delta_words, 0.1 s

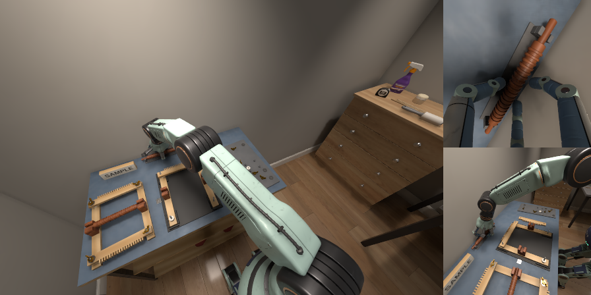R -344 679 581, -22 93 29, -38 -35 86, 44, tips 0 -30 147, 26 15 147, -26 15 147. Base. Camera 710, 0 74 67, 100 0 0

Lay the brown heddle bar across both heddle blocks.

R close 10t500506500i496497500m505497500 B500500500
